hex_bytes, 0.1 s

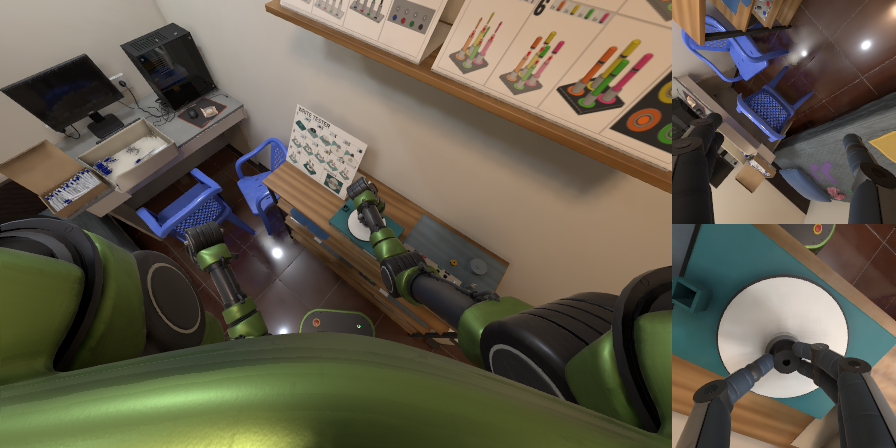R 146 888 458, -5 100 1, -100 -5 4, 20, tips 0 -18 145, 12 17 146, -12 20 147. L -435 766 268, -35 82 45, -12 44 -89, 126, tips 0 75 145, 12 -74 147, -12 -74 147. Base. Camera 981, 0 90 44, 100 0 0

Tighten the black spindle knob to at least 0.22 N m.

8057FF8008017DBADAF6880080E7F48007F57F38007F37F3800800800800800800000800800800800800800800800800800800800
